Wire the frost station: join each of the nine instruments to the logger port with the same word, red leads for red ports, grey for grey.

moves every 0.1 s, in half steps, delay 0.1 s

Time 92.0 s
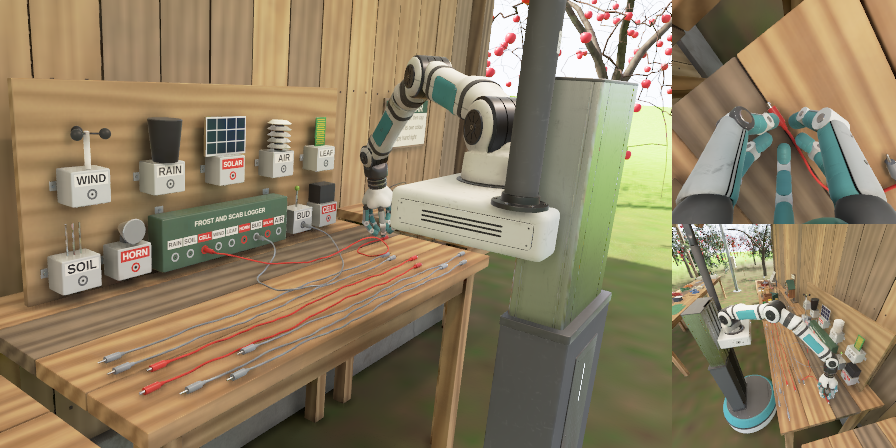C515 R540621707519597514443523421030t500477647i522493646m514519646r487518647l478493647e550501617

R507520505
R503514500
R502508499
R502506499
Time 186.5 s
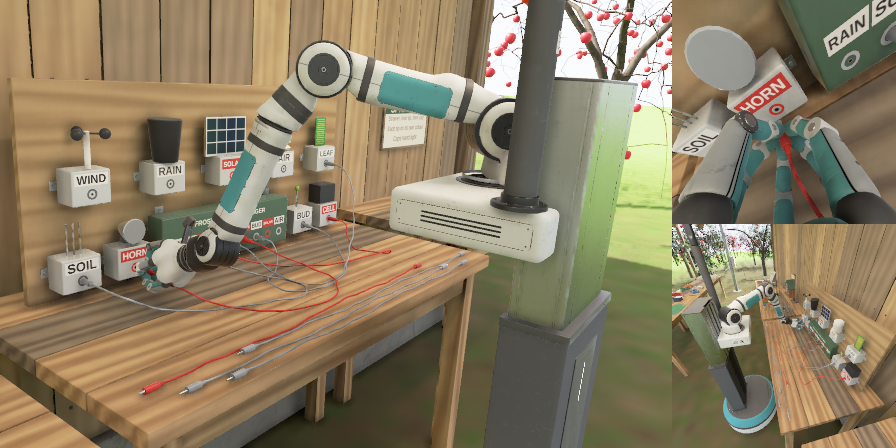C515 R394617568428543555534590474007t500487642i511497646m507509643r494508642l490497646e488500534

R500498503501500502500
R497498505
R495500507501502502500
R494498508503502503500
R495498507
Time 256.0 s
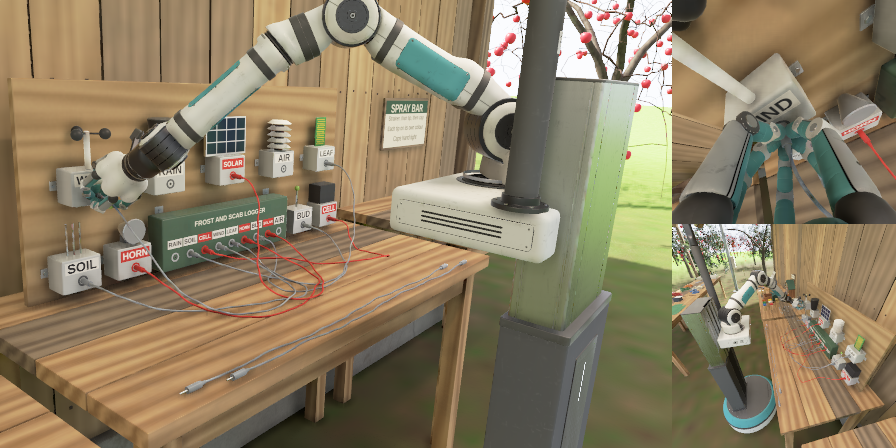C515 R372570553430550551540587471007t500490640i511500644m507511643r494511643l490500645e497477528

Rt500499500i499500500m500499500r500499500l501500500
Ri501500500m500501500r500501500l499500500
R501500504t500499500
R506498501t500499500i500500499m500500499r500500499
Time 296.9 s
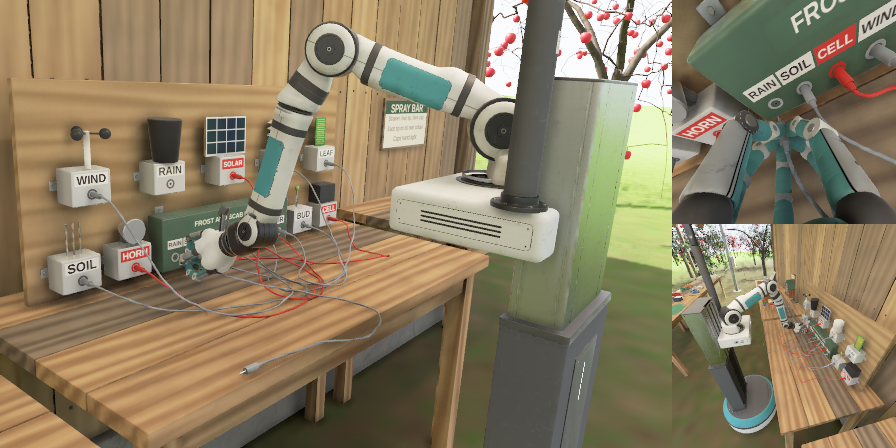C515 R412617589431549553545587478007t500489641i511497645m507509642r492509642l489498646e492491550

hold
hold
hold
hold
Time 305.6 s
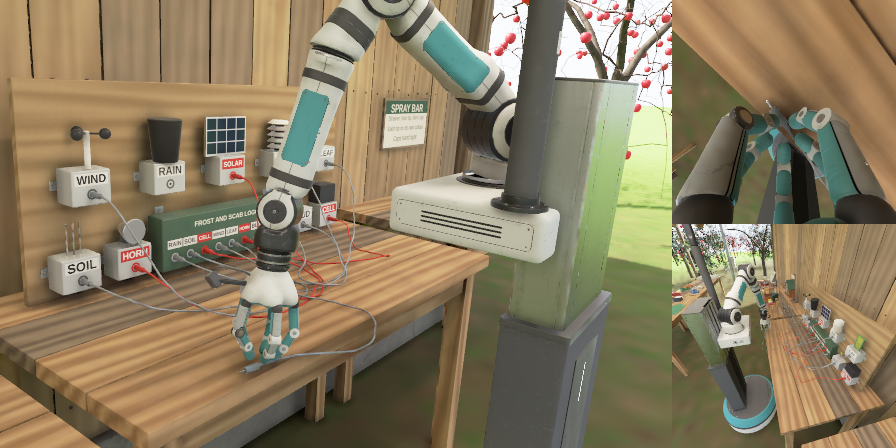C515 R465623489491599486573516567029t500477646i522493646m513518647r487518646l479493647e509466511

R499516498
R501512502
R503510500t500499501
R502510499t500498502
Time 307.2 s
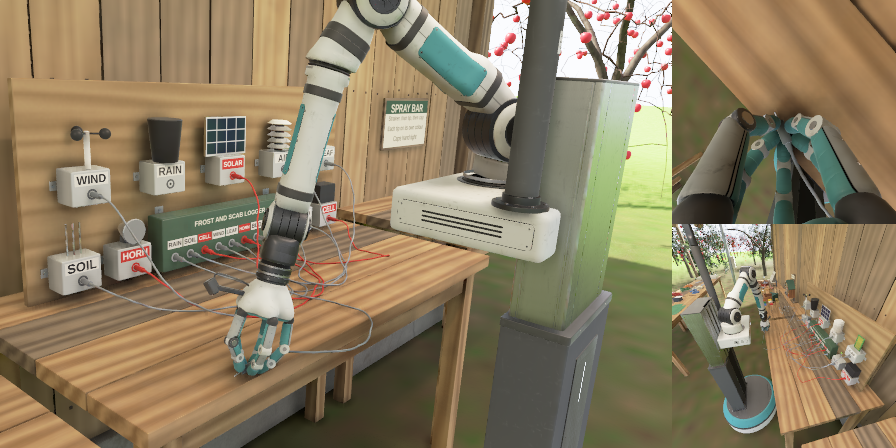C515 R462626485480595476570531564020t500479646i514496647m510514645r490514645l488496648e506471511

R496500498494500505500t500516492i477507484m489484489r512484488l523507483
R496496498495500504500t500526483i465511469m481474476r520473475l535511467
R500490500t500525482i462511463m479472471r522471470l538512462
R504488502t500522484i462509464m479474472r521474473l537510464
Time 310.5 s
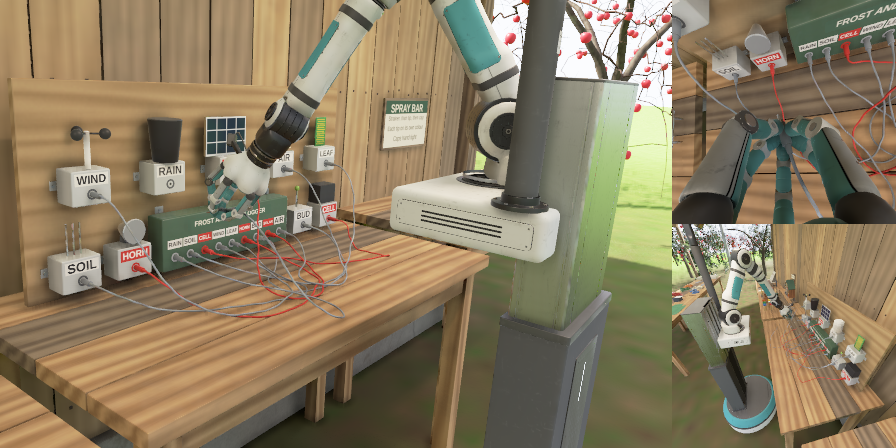C515 R434575558443578526577562482010t500485644i512498645m509510642r493509643l491498645e532444537

R439480589502532524500
R437486584502526524500
R439490571503520519500
R448494556502512512500
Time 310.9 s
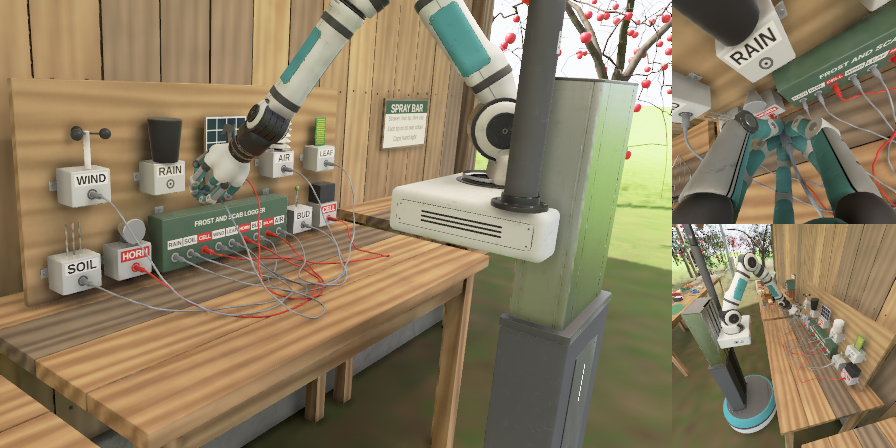C515 R420571578438568539559574467010t500485644i512498645m509510642r493509643l491498645e524449542

R459496539502508509500t501522484i460504463l537508464
R470498527501504507500
R484498516501502504500
R495498507
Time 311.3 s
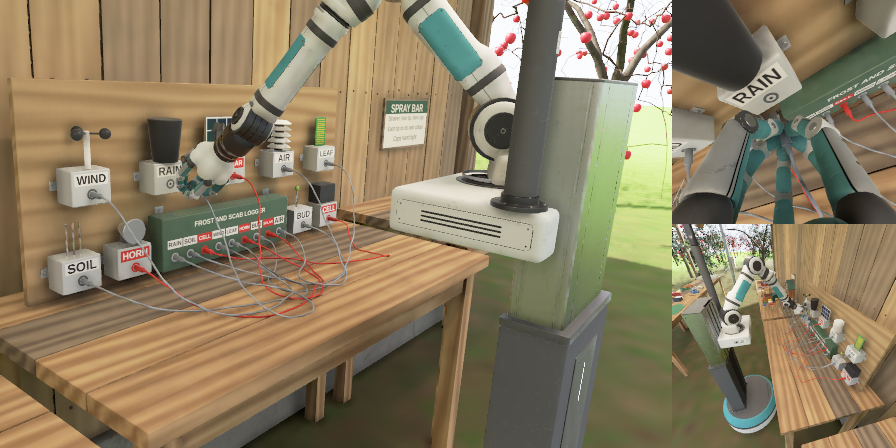C515 R411570586436564543553577464010t500485644i512498645m509510642r493509642l491497645e518454546

hold
hold
R503498500m476479475r523481477
hold
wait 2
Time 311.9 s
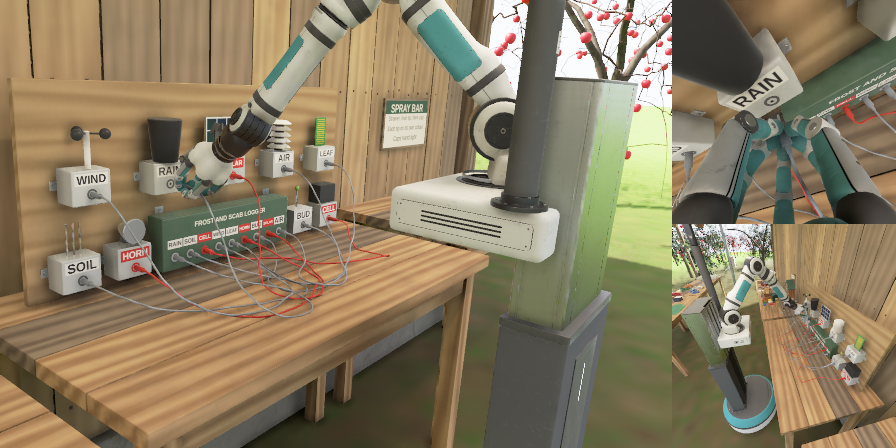C515 R410570587436564544553577464010t500485644i512498645m508510642r493509643l491498645e518455546

R500498503
R497498505t501522484i460503462
R495498507
R494496508500498503500
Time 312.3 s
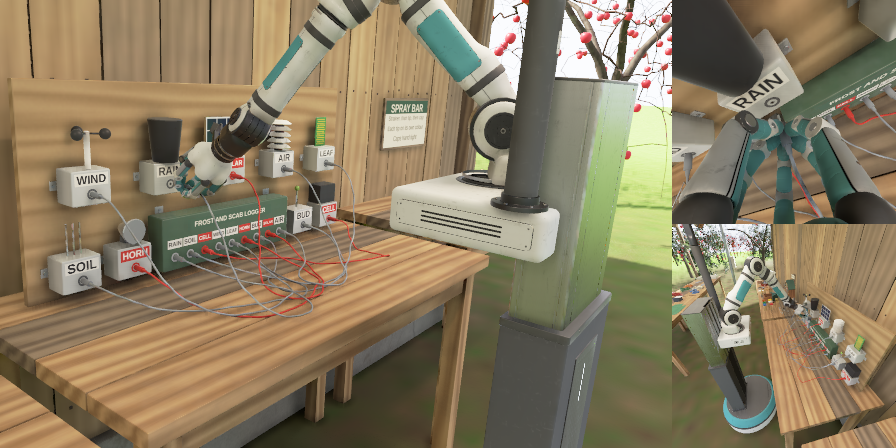C515 R410571587436564544553577464010t500485644i512498645m507510643r494509642l491498645e517455546

R494496508t501519486i459503462m481479477r518483481
R495498507t501521485i460504463m484476475r515476475l536510465
R495498507501500502500
R494498508t501520485m484478477
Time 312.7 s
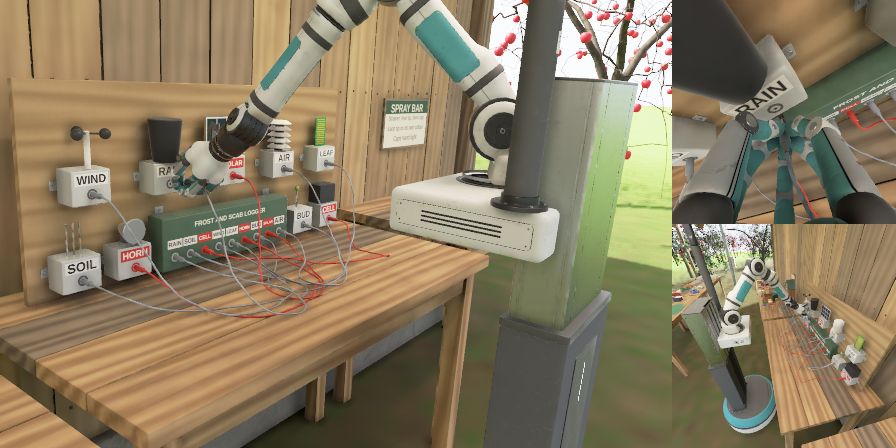C515 R408570589435563543552578465006t500487643i512498645m505509642r495508641l491497645e516456547

R494498508t501520486r516478478
R494498508
R495498507t501520486i459503463r516478477
R495496507
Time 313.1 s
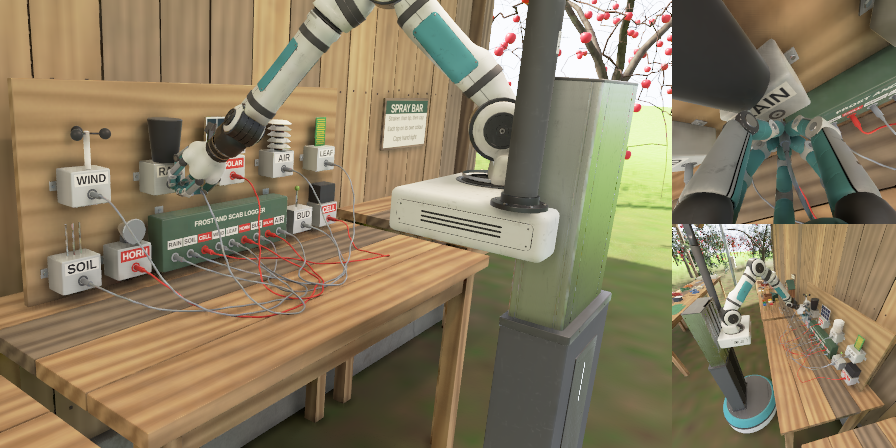C515 R406570590435562543552578465006t500487643i512498645m506509642r495507641l491497645e515457548

R495496507t501520486m483478476r517478476l536510465
R492496509t501520485r516477475
R489498512t501520486
R486500511
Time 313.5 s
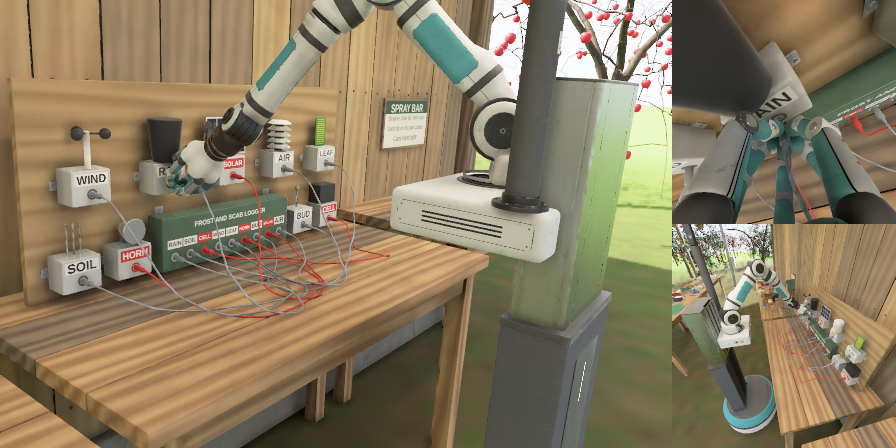C515 R405570591435563543552578465005t500487643i512498645m506508641r495507641l491497645e514458548

R483500514
R484498516t501520485i459503462m483480478r516478477
R481496518t500521484i463510467m484478478l535512466
R478496521
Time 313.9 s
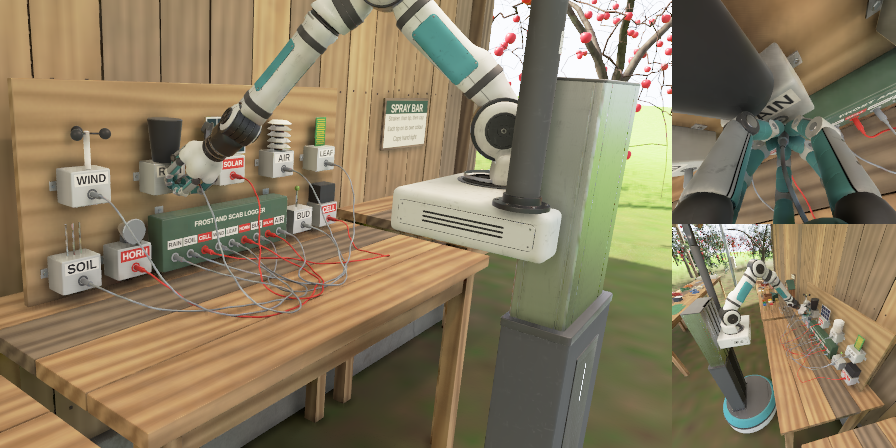C515 R404570592435562543552578465004t500487644i512498645m505508640r495506640l491497645e514459549

R500500503
R501500504
hold
hold
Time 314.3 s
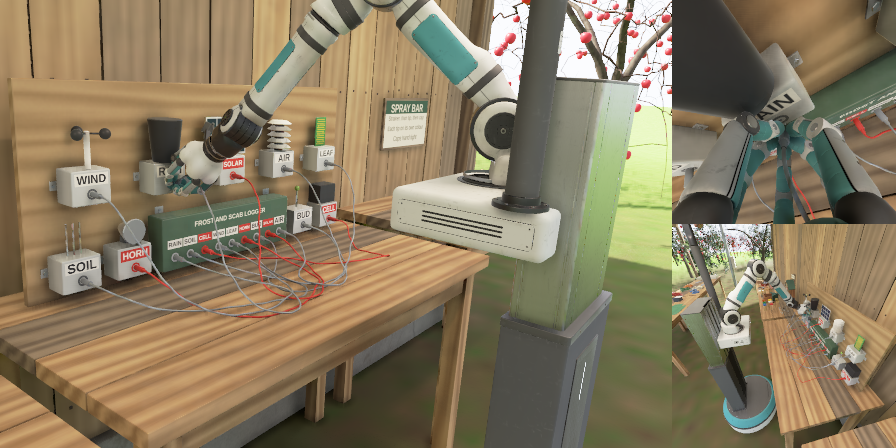C515 R404571592435562543551579465004t500487643i513500645m506508641r496507640l492497645e514458549

hold
hold
R503498500
hold
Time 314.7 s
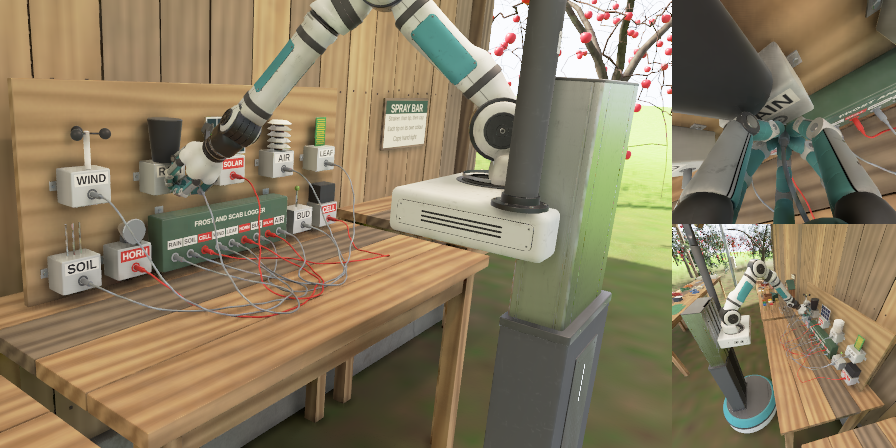C515 R404571592435562543552578465004t500487643i513500645m506508641r496507640l492497645e514458549

hold
hold
R503498500
hold
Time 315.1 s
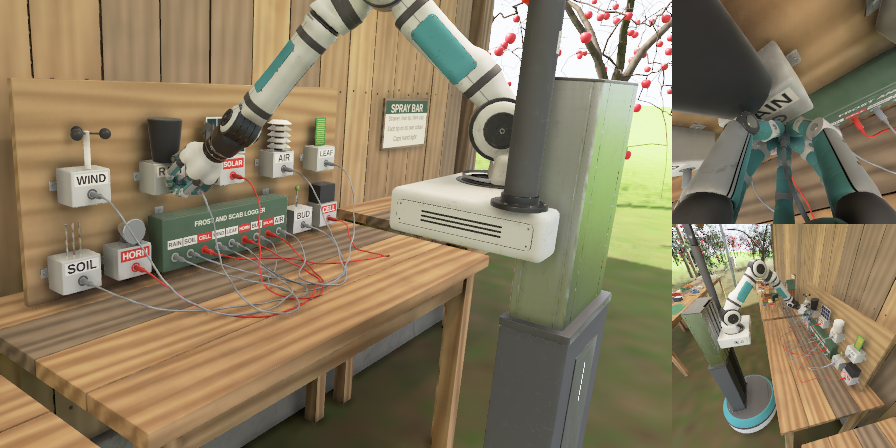C515 R404571591435562543552578465004t500487643i513500645m506508641r495507640l492497645e514458549

Rr515478477
Ri463508467m485478478r514478477l534512466
Rt500519486i466508471m487479480r513480480l531511470
Rt500509494i484504489m495490492r505490492l515506489
Rt500499500i501500500m502500500r498500500l498500500
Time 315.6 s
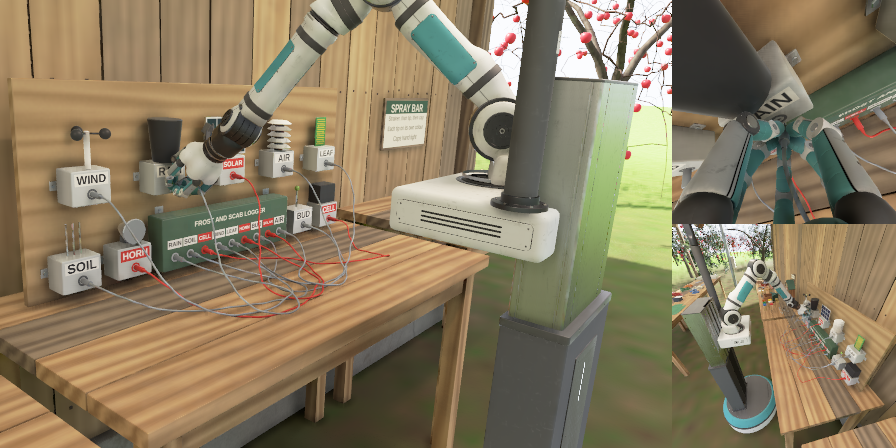C515 R404571591435562543552578465004t500487643i513500645m506508641r495507640l491497645e514458548

Ri502500500m503500500r497500500l498500500
Ri502500500m503500500r497500500l498500500
Rt500500499m503500500r497500500
Rt500499499i502499499m503501500r497501500l499500499
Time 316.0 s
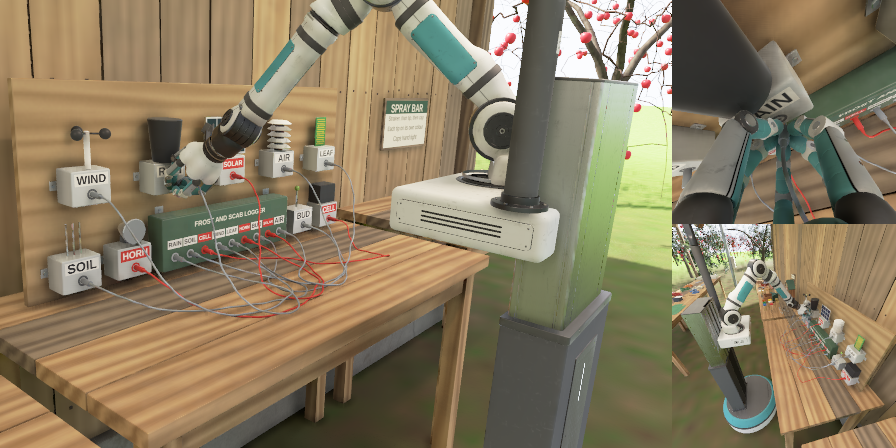C515 R404571591435562543552578465009t500485644i516499646m508509641r493508641l488496646e514458548

Rt500493500i505498499m505505501r495505501l494499499
Rt500489502i507495500m507508503r493508503l490498500
Rt500487503i506495501m506508504r494509504l490497501
Rt500487504m504506504r496507504
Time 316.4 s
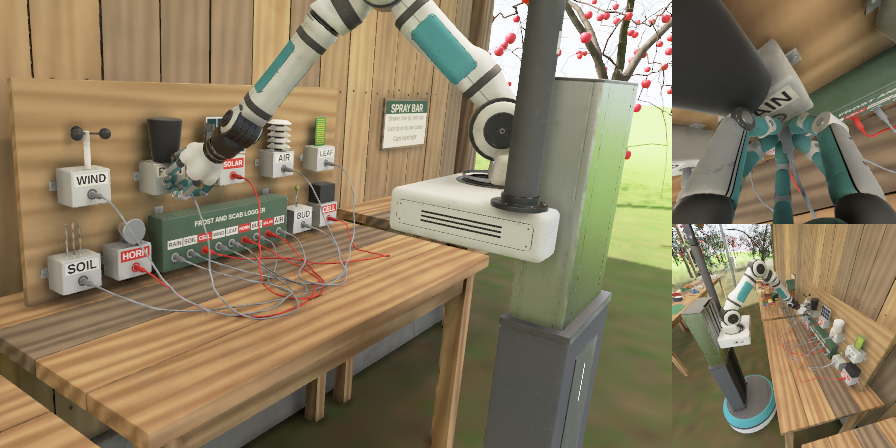C515 R404571591435562543552578465020t500481643i520497645m513514642r488512642l483495645e514458548

Rt500488504i502498501m501503503r498505503l496498501
Rt500489504i501498501
R501492504504504505500t500489504
R504490505507508512500
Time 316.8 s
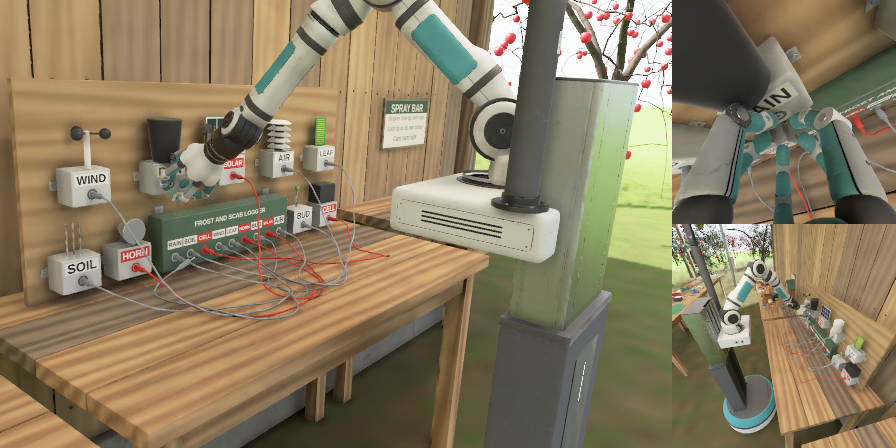C515 R405572591435562544551579466034t500475645i524493646m516520646r484519646l476492646e514458548

R507492502511510517500t500491503
R510496497512510518500
R509498495509506514500m499501500r501501500
Rt500497501
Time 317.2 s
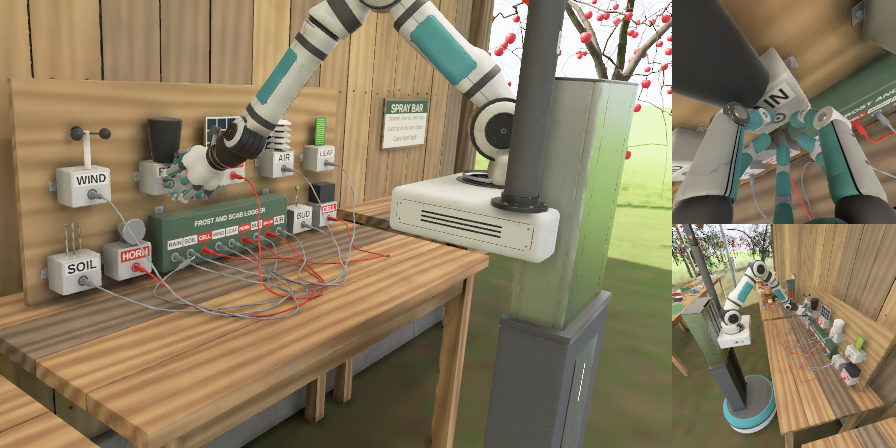C515 R405570591432551552540586469039t500468648i524492647m516520647r484520646l476492646e512460546

Rt500501500
Rt500502499i499500500
Rt500508498i496501500m498497500r502498500l503501500
Rt500509498i495502500m497496500r502497500l504501500
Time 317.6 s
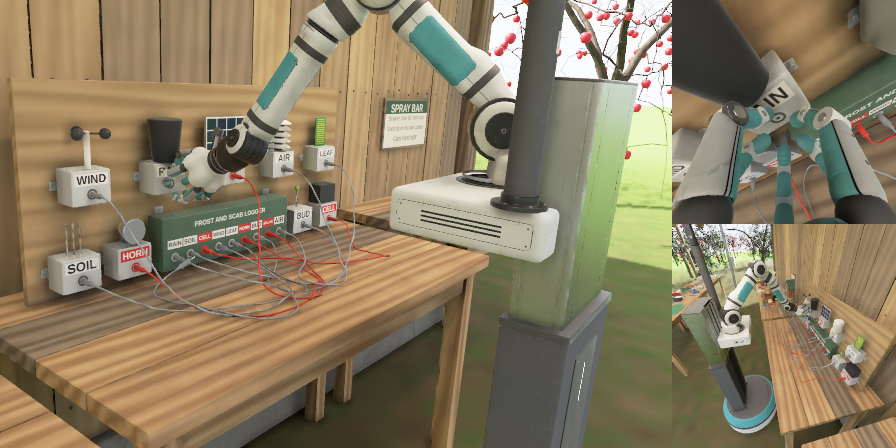C515 R406570591431548554538588470039t500467648i524492647m515520647r485520646l476492646e512460546

Rt500508499i495502500m497496500
Rt500506500i495502500m497496500r502497501l504501501
Rt500505500i495502500m497496500r502497501l504501501
Rt500505500i494502500m497496500r503496500l505502500
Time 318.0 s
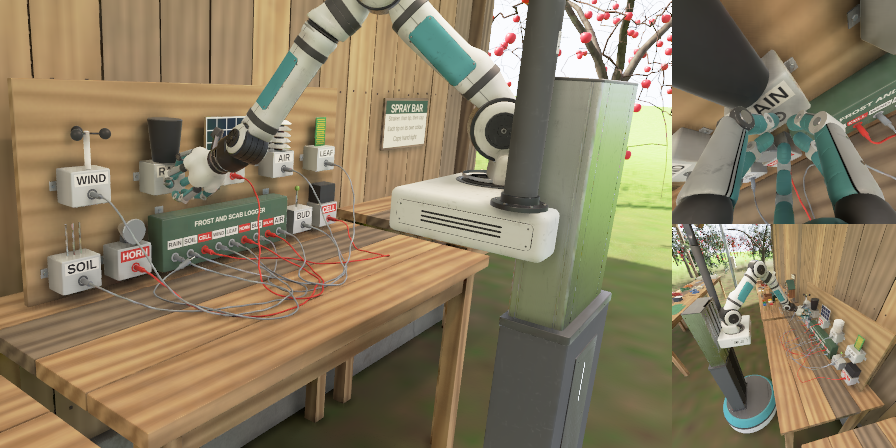C515 R406570590431548554538588470026t500477647i518494647m512516647r488517647l480493647e512460546

Rt500506500i494502500m497496500r503495500l506502500
Rt500505500i494502500m497496500r503495500l506502500
Rt500506500i494502500m497495500r503495500l506502500
Rt500506499i494502499m497495499r504495499l506502499
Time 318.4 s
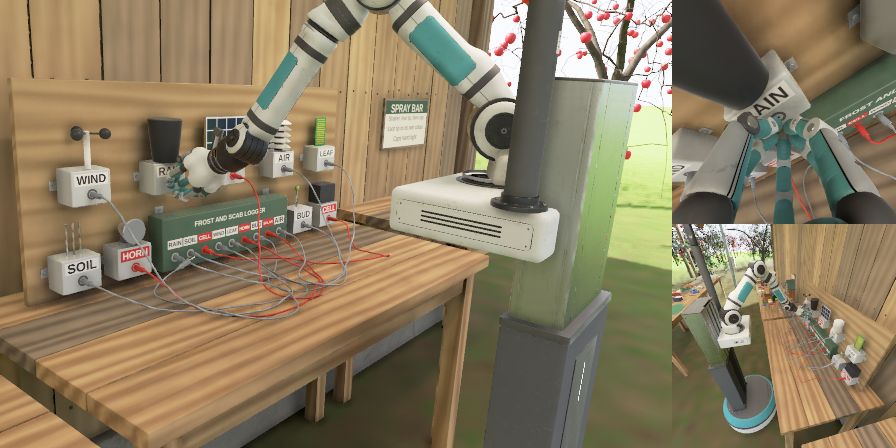C515 R406570590431548554538588470014t500484647i512496648m508511647r491512647l486495648e512460546

Rt500506499i492502501m496495499r504495499l507502499
Rt500506500i493502501m496494500r504495500l507502501
Rm496493501r504494500l508503501
Rt500507499m495493500r505493501
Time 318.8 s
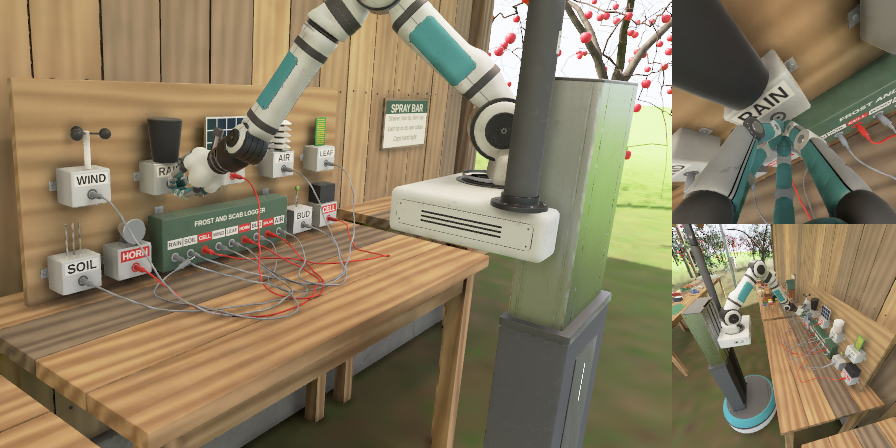C515 R406570590431548554538588470008t500488648i508497651m506509649r493510649l490497650e512460546

Rt500506497i492503496m495492497r506492498l508503497
Rt500508496i489504495m493489495r507491494l512504495
Rt500508496m492489495r507490494
Rt500508496r507491494
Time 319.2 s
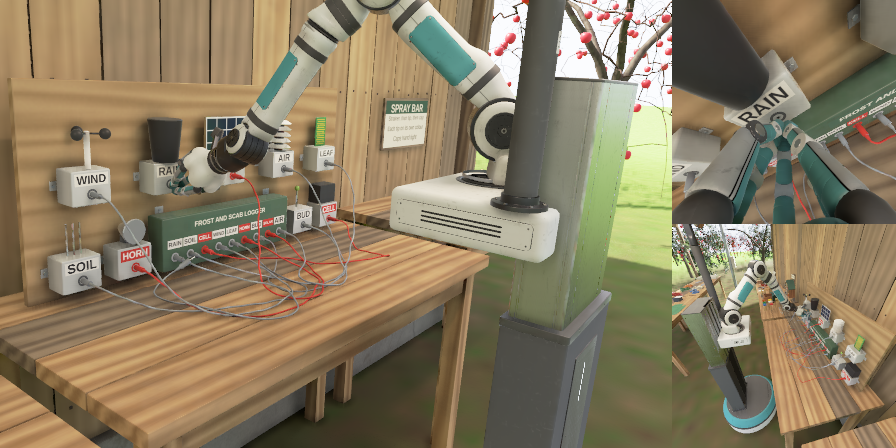C515 R406570590431548554538588470006t500488649i508497651m506508652r494509651l492497651e512460546

Rm492489494l510504495
Ri491504495m492490494
hold
Rr507491494l509504495
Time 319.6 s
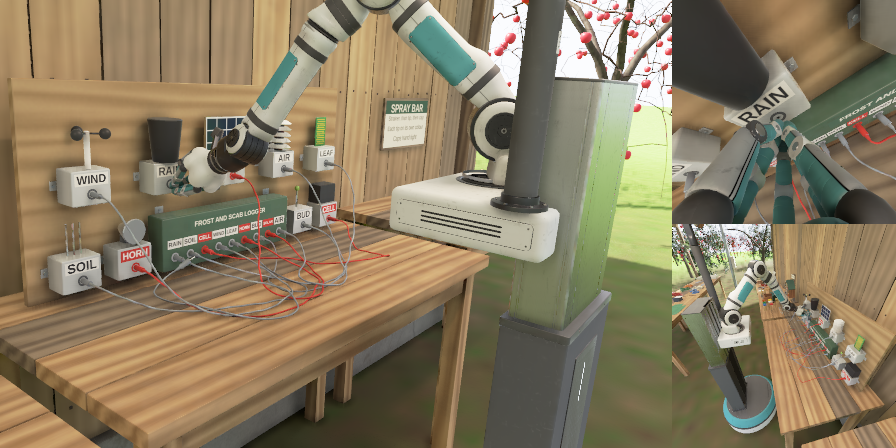C515 R406570590431548554538588470005t500488649i507497651m504507651r493508651l492497651e512460546

Rt500507496i493504496m492490495
Rr507491494
Rm492490494
Rt500506496i494504497m491490494l509504496
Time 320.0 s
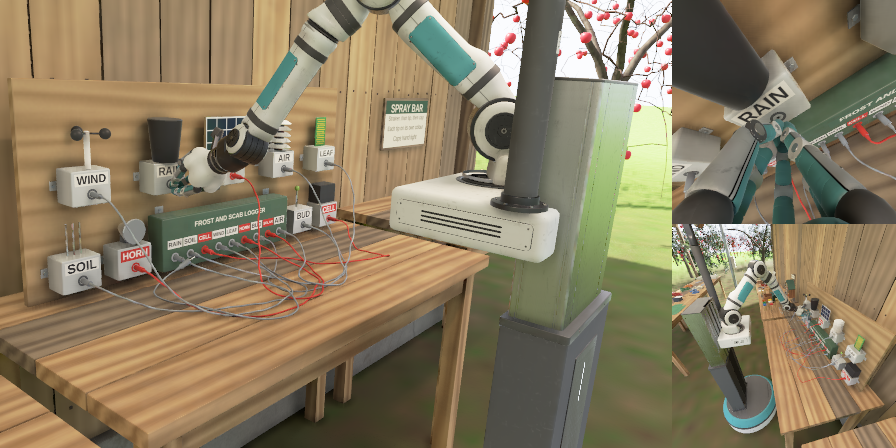C515 R406570590431548554538588470006t500488649i506497650m504508651r492509651l492497651e512460546

Ri495503496r506491494l508504495
R503496500
Rt500506496m491490494
hold
Ri495504496r506491495l507504496
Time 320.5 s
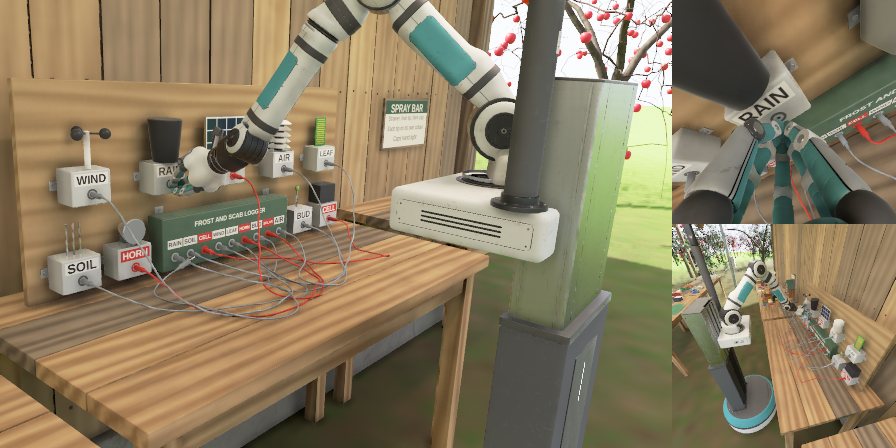C515 R406570590431548554538588470005t500488648i508497650m503507651r491508651l492497650e512460546

Rt500505497
R501498502m493491495
R498498504l506504496
R496498508i495504497m494491495l507505496
R495498509t500505497
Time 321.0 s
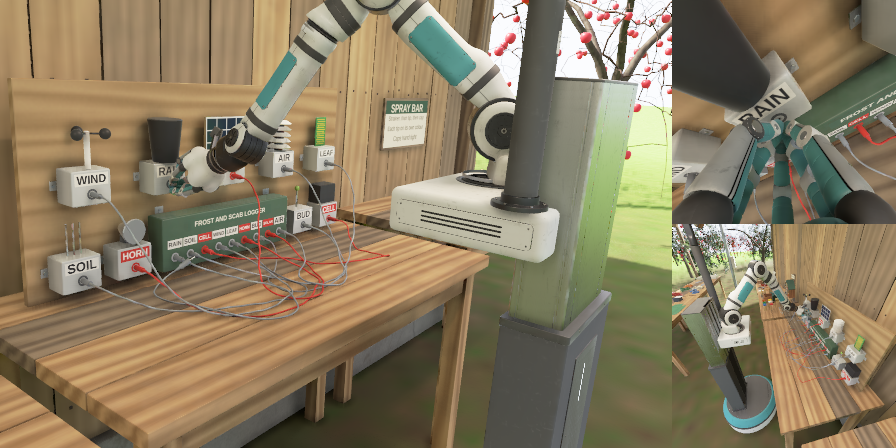C515 R405570591431548554538588470005t500488647i508497649m501507650r490508651l492496650e511460546

R494496508
R492496506i496504497l507505496
R495496507
R495498507t500507496i492505495m493489493r510489492l510505494
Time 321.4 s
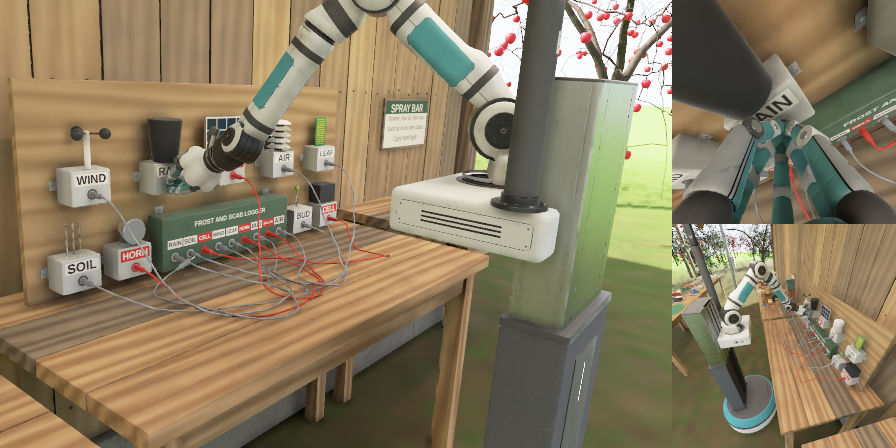C515 R403570592431548554538587470005t500488647i508497649m501507650r490508651l492497650e511461547

R490498510t500524484i466512475m478468473r525470471l535513474
R490498513t500536470i449517448m469454445r534457444l551518447
R487498516t500540463i445519434m467452430r536455430l555519433
R484500518l555518432
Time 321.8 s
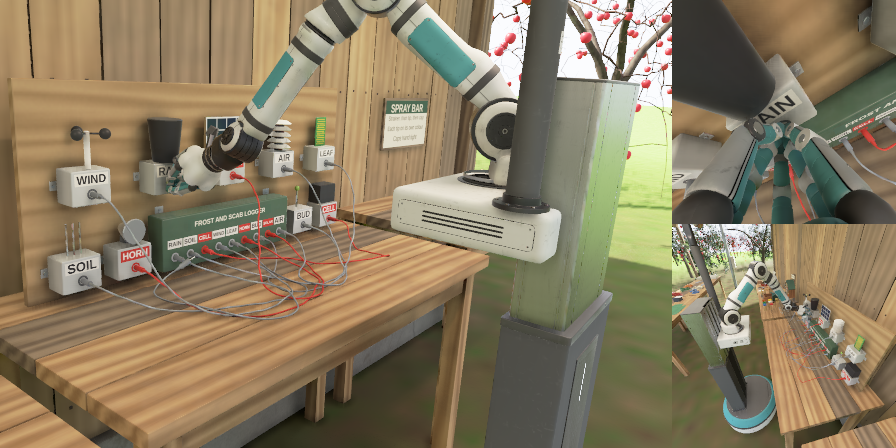C515 R403570592431549553539587470002t500492645i506500649m499507649r490507650l495499649e510462547

R481500521i446516433m469451430
R476502525501502502500t500536465i446515433r538455430
R475502526l555516432
R497504505500500500500m471449429
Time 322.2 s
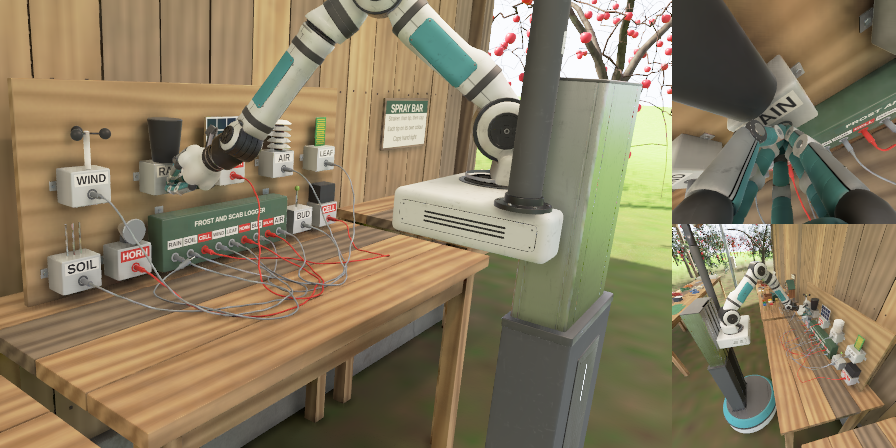C515 R402570592431549553539587471003t500494644i505502649m498509650r489507650l495500649e510462547

Rm471449429r538455430
Ri448514433m474450430r538456430l554518431
Rt500533466i460502448m490455445r543475444l550512435
R504496499t500515483i471491468m499467464r526494476l508510484
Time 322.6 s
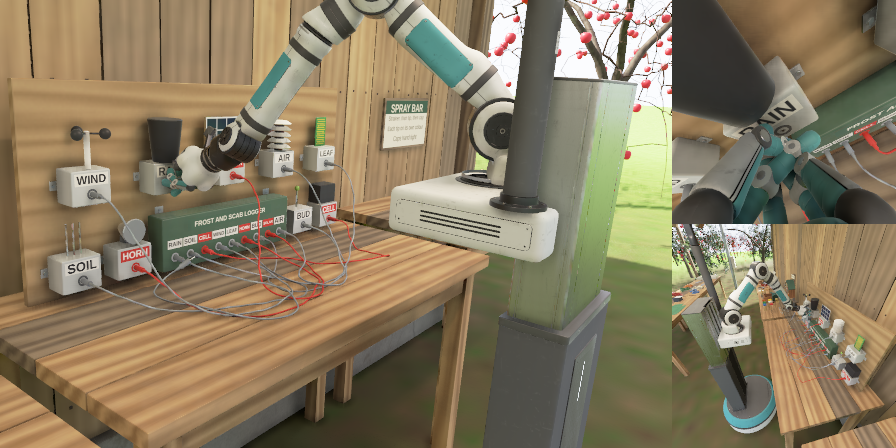C515 R401571594431549553539587470029t500512631i485525629m474494631r497472625l534505619e510462548

Rt500511487i474491473m500469468r524496479l499513496
R506496498t500509487i476492475m500470469r523495479l498511499
R507498496t500497498i487491490m506480485r515504492l486504510
R509498495t500477509i510483509m522500505r501524511l461493523
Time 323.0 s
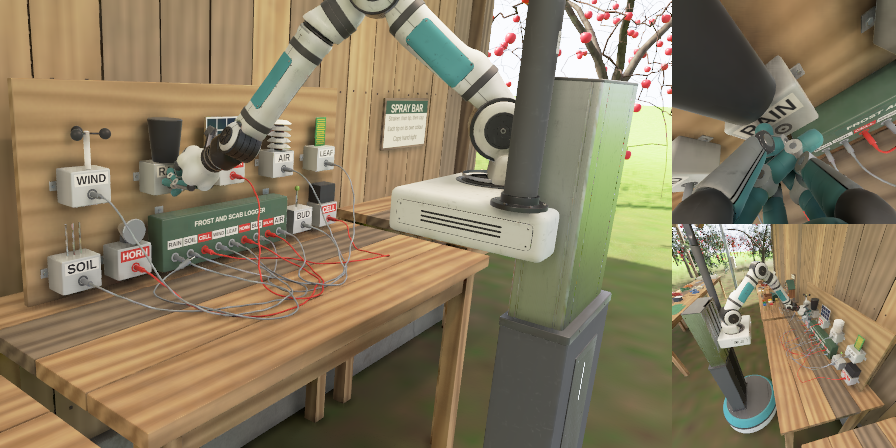C515 R402570593431549553539587471029t500513631i485525628m474495632r495473628l532504621e510462547

R512498493t500462514i536475518m539522515r487543519l443483527
R519498489t500469511i538476518m540523515l448486525
R532496479t500472509i529478512m533521512r490539517l452493524
R547496469499498498500r496518505l472497510
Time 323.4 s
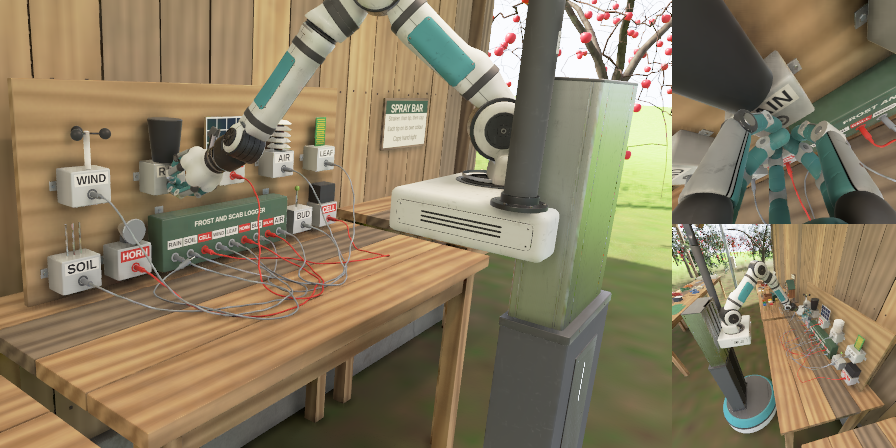C515 R405570591431549553539587470017t500480644i519504646m506512644r485507645l493493641e511461546

R561496457498494491500i504492501m507505502r500508501l489500503
R573496447494490484500t500500501i499494500m503501501
R590494436492488484500t500499502i498495500m501499500r502502500l500501500
R600494430487486485500i498498500m499499500r502500500
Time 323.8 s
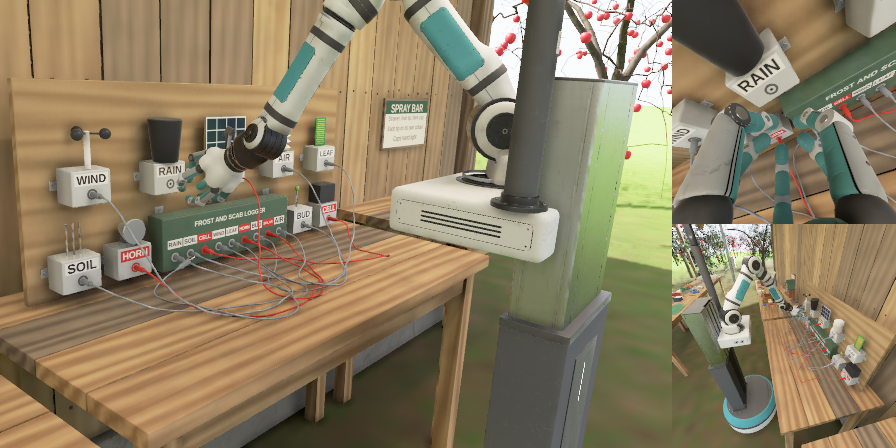C515 R418570580432556548547583470033t500477644i525496647m516520647r483519647l476492647e518453543

R604498425484486484500
R604504425484486484500t500501501i499499499l501500500
R600516423485484482500t500501501i499499499
R594532422485484479500
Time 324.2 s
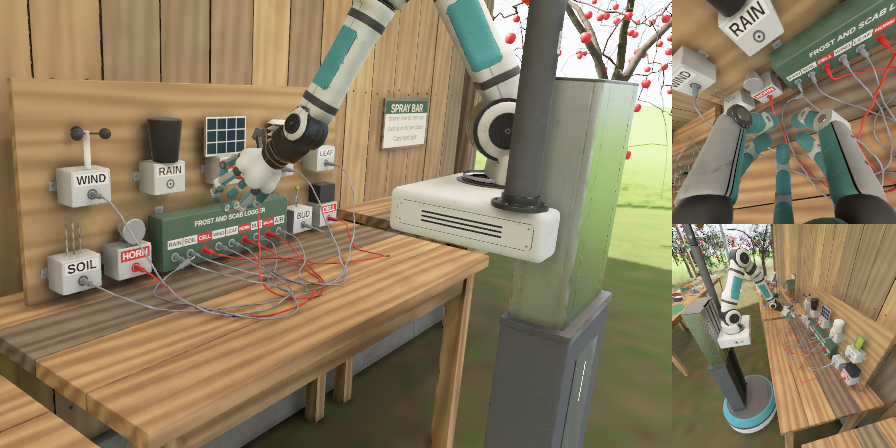C515 R441571563434567534559574468032t500476646i523494647m515519647r485518647l477493646e534443538

R584548423485484476500i499499500m499500499r501500499l501500500
R575562425487484475500i499499500
R565576431487484472500
R552582441490486472500
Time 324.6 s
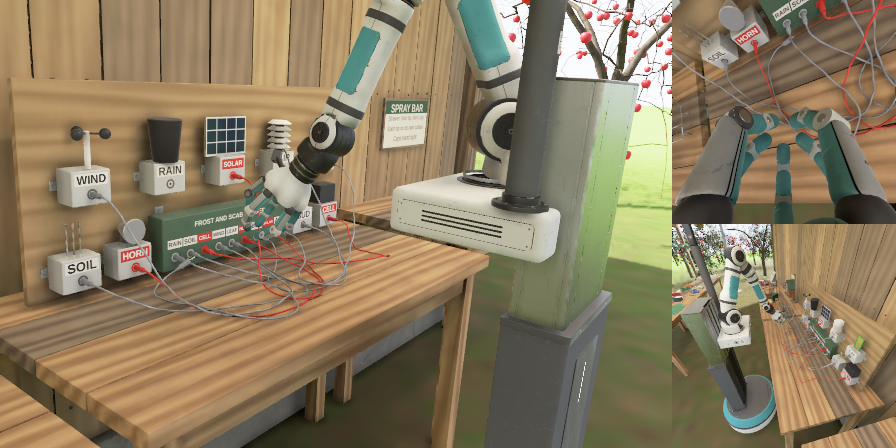C515 R458583546444581519575559469030t500477646i522493646m514518646r486518646l477493646e539441535

R538580458492490475500
R525572474495494481500
R514556486497496487500
R508538494500498490500
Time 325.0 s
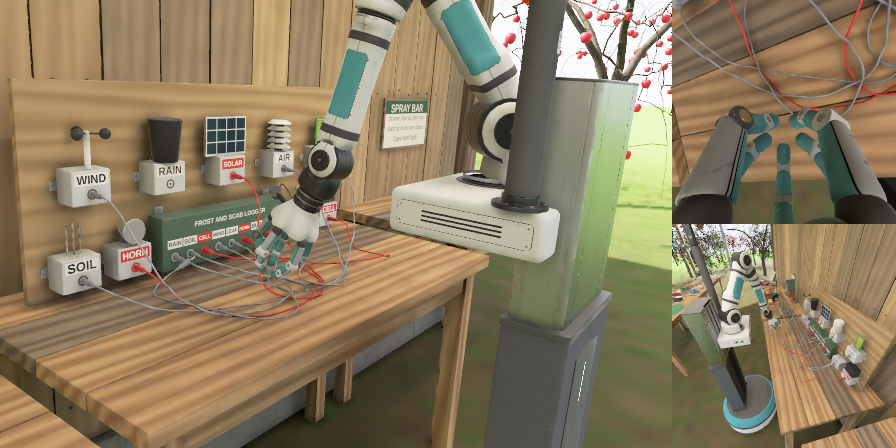C515 R466600537458590512585544472030t500477646i522493646m514519646r486518646l477493646e527447532

R504520499
R503508500
hold
hold
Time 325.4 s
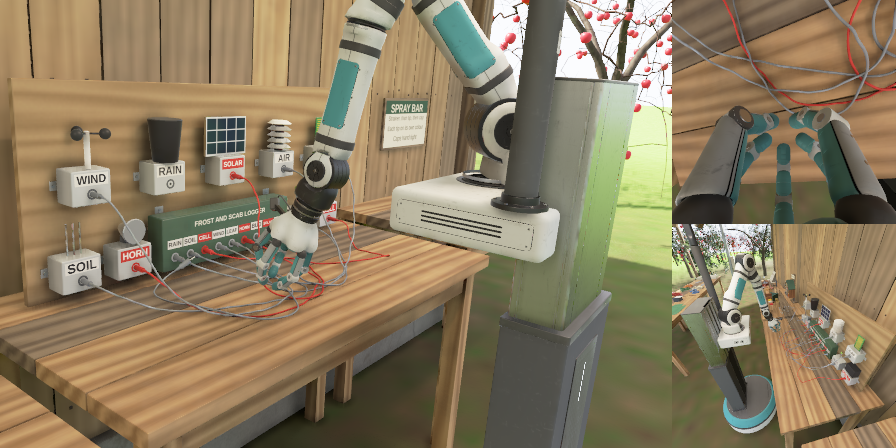C515 R466604536461591512587541472030t500477646i522493646m514519646r486518646l478493646e522450531

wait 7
R495514504500512497500t500501500i498501500m499499500r502499500l502501500
R489528506502526493500t500504500i496501500m497497500r503497500l504502500
R485534507504530492500i496501500l504502500
R485534507504530492500t500504500i495501500m497496500r503496500l505501500
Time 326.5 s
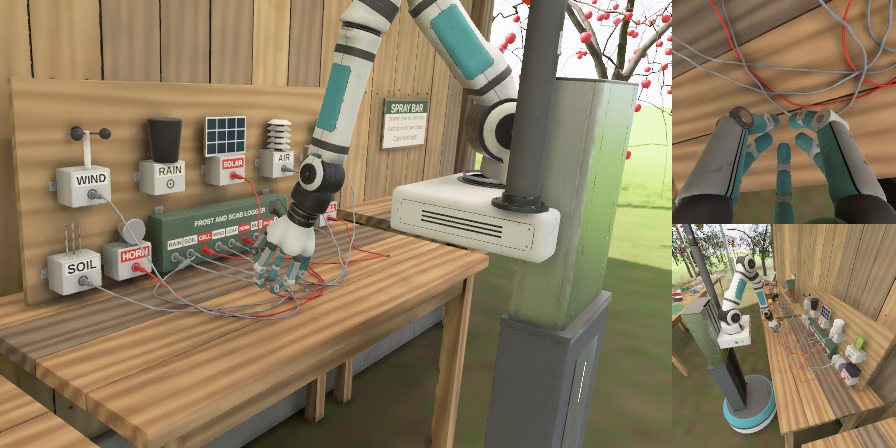C515 R465608537464592516585539465028t500478646i521493646m513518646r487517646l479493647e518453530

R486534509504530492500t500504500i495502500m497496500r503496500l505501500
R486534509502530490500t500504500i495502500m497496500r503496500l505501500
R493540504501522494500t500504501i495502500m497496500r503496500l505502500
R500546500t500504501i495502500m497496500r503496500l505502500
